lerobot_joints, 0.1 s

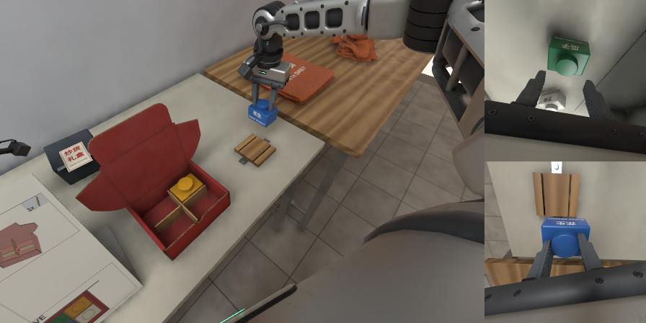R joints 96 43 -114 70 -79 73 -102, 540 -312 146, 0 0 -100, 80 60 0, 39. L joints 94 36 -124 67 -87 78 -38, 514 357 98, -13 32 -94, -93 -37 0, 60. Torso joints 463. Base. Head -26 52. Camera 108 -33 529, 55 -27 -79, -44 -90 0
{"right_j1.pos": 96.0, "right_j2.pos": 42.6, "right_j3.pos": -113.5, "right_j4.pos": 70.0, "right_j5.pos": -78.8, "right_j6.pos": 73.5, "right_j7.pos": -102.1, "right_grip.pos": 35, "left_j1.pos": 93.5, "left_j2.pos": 36.5, "left_j3.pos": -123.5, "left_j4.pos": 67.0, "left_j5.pos": -87.3, "left_j6.pos": 78.0, "left_j7.pos": -38.3, "left_grip.pos": 54, "t1.pos": 463.4, "forward.pos": 0.0, "left.pos": 0.0, "turn_left.pos": 0.0, "pan.pos": -26.0, "tilt.pos": 51.9}

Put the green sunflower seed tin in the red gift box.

{"right_j1.pos": 96.0, "right_j2.pos": 42.6, "right_j3.pos": -113.5, "right_j4.pos": 70.0, "right_j5.pos": -78.8, "right_j6.pos": 73.5, "right_j7.pos": -102.2, "right_grip.pos": 0, "left_j1.pos": 90.9, "left_j2.pos": 36.7, "left_j3.pos": -124.1, "left_j4.pos": 66.9, "left_j5.pos": -89.6, "left_j6.pos": 74.4, "left_j7.pos": -40.9, "left_grip.pos": 54, "t1.pos": 463.5, "forward.pos": 0.0, "left.pos": 0.0, "turn_left.pos": 0.0, "pan.pos": -26.0, "tilt.pos": 51.9}
